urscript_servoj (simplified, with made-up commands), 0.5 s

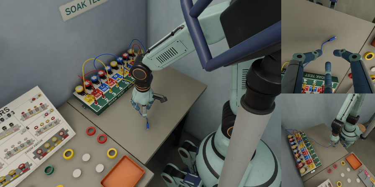R joints -20 0 126 -4 44 -53, 311 119 99, -1 2 -100, 26 97 1, 36, tips 0 -26 146, 21 12 146, -23 13 146. Torso joints 169. Base. Camera -3 489 781, 43 -49 -76, -77 -64 -3
servoj([-0.3464, -0.0019, 2.2060, -0.0691, 0.7593, -0.9196])
rq_move(191)
set_thumb([0.000, -0.026, 0.146])
set_index([0.021, 0.012, 0.146])
set_middle([-0.023, 0.013, 0.146])
set_torso([0.169])
set_base([0.000, 0.000, 0.0000])

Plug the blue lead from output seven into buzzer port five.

servoj([-0.3834, 0.0666, 2.2622, -0.0770, 0.6359, -0.8101])
set_thumb([0.000, -0.027, 0.146])
set_middle([-0.022, 0.013, 0.146])
